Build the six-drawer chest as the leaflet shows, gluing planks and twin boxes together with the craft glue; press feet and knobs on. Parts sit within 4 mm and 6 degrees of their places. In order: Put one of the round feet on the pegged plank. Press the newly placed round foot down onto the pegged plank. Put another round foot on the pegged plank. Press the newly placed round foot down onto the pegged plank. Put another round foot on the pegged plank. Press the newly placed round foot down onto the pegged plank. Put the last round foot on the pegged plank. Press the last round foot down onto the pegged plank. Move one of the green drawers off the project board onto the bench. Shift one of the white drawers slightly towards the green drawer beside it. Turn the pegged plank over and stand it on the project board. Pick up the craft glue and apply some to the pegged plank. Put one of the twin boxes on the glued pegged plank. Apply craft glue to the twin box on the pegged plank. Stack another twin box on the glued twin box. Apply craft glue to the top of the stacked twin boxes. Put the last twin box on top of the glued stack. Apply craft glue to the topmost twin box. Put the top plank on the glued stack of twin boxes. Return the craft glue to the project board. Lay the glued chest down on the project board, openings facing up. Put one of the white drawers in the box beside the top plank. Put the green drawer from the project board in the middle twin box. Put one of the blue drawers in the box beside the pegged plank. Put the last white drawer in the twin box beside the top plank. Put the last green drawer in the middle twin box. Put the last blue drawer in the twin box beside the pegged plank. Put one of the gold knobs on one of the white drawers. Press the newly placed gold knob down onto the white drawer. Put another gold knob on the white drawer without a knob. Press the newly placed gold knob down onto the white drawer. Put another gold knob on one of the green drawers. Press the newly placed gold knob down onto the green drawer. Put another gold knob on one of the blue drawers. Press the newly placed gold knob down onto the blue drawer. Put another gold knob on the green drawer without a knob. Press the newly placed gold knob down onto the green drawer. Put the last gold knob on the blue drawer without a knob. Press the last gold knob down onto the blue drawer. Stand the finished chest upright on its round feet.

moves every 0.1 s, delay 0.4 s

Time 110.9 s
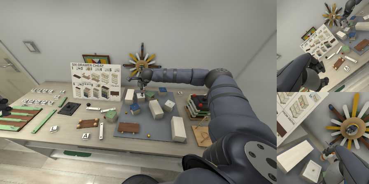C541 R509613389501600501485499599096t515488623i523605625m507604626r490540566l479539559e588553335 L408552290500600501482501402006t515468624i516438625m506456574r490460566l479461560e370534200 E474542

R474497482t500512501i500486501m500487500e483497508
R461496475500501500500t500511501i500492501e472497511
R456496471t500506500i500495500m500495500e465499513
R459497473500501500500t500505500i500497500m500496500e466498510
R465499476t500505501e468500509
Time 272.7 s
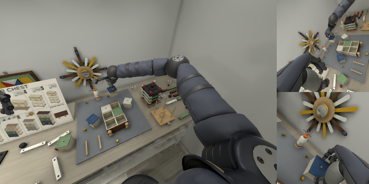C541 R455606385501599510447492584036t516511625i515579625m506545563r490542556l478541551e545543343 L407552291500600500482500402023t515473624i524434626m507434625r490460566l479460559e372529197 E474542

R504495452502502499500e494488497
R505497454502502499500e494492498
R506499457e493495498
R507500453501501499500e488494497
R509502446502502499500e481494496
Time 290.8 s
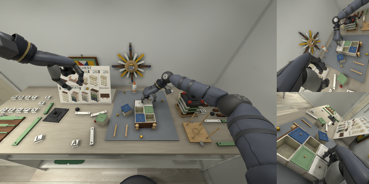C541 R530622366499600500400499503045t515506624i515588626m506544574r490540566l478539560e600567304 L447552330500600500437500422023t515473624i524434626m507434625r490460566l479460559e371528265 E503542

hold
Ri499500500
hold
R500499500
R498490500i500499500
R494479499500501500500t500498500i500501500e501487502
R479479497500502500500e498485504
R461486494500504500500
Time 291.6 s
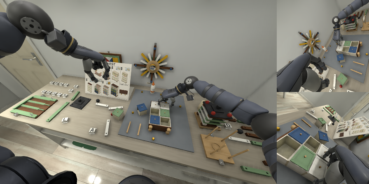C541 R551622359499600500402499519045t515506624i515588625m506544574r490540566l478539560e610567287 L464552338500600500425500434023t515473624i524434626m507434625r490460566l479460559e378528286 E513542

R446493493500506500500i501501500
R440497493500506500500
R438499492500506501500e475493517
R439499491500507501500
R440499491501507500500
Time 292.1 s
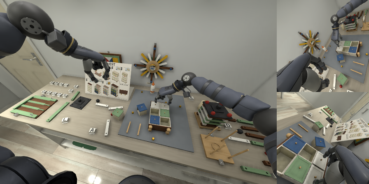C541 R542615358499600500403499522047t515504624i514589625m506544574r490540566l478539560e608563290 L464552338500600500425500434023t515473624i524434626m507434625r490460566l479460559e378528286 E513542

R439500491501506500500
R439500492500506501500e460492516
R439499492500507501500e458489514
R441499492501506500500e455491512
R444500492501506500500e455499509
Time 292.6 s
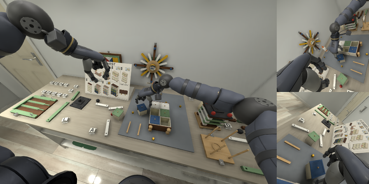C541 R509614354499600500406499534048t515504624i515589625m506544574r490540566l478539560e594559299 L464552338500600500425500434023t515473624i524434626m507434625r490460566l479460559e378528286 E513542

R457499494500505501500e465506505
R472499495500503501500e477512502
R486499498e489509500
Re496504500
hold
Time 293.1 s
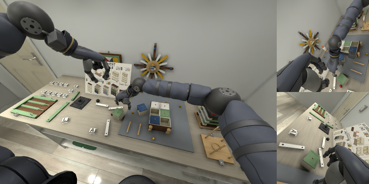C541 R477613350499600501410499544048t515504624i515589625m506544574r490540566l478539560e571555306 L464552338500600500425500434023t515473624i524434626m507434625r490460566l479460559e379528286 E513542

hold
R500511500500501500500e501514498
R500522501e499524497
R500525501500501500500e497523497
R500522501e497515498
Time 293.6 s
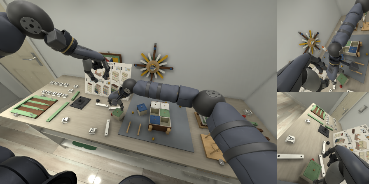C541 R469613349498600501412498547048t515504624i515589625m506544574r490540566l478539560e564559307 L464552338500600500425500434023t515473624i524434626m507434625r490460566l479460559e378528286 E513542

R499519500
R500515499
R500508500
R501503500
hold
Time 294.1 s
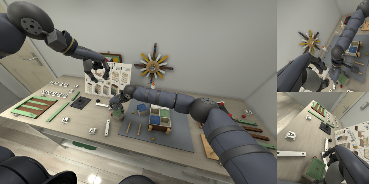C541 R469623349498600501412498548048t515504624i515590625m506544574r490540566l478539560e563568306 L464552337500600500425500434023t515473624i524434626m507434625r490460566l479460559e378529286 E513542

Rt500504500i500495500
Ri500494500
Rt500504500i500494500
Rt500504500i500494500
Rt500504500i500494500
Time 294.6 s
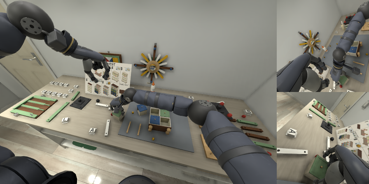C541 R469627349498600501412498548048t515504624i515589625m506544574r490540566l478539560e563570305 L464552338500600500425500434023t515473624i524434626m507434625r490460566l479460559e378528286 E513542

Rt500504500i500495500
Rt500503500i500497500
Rt500508500i500493500m500500498r500501498l501501498
Rt501513499i501488499m500500497r500500497
Ri501487499m500500497r500500497l501500497
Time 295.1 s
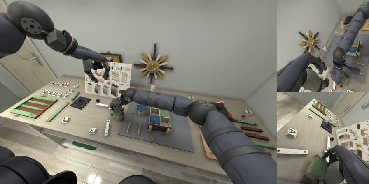C541 R469627349498600501412498548039t515509624i515581625m506544574r490540566l478539560e563570305 L464552338500600500425500434023t515473624i524434626m507434625r490460566l479460559e378528286 E513542

Rt501514499i501486498m500500497r500500497l501500497
Rm500500497r500500497
Rm500500497r500500497l500500498
Rm500500497r500500497l500500498
R500500500
R500498500t500514499m500500497r500501497l500501498
R502488500
